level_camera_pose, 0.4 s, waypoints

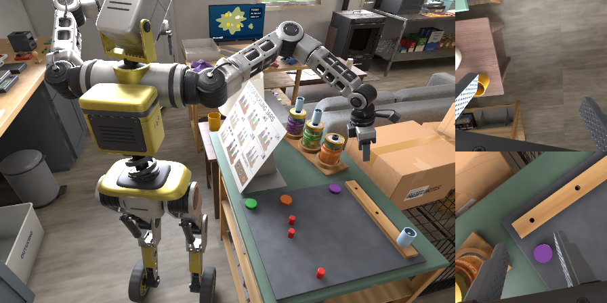R 462 551 698, 31 95 -5, -16 0 -99, 50. L -302 374 1177, 0 100 0, -99 0 11, 110. Base. Camera 1530, 0 62 78, 100 -1 0
R616638425531595495484500401050 L425594544500600500401500511110 B500500500

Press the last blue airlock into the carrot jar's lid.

R627650387541591493484500401050
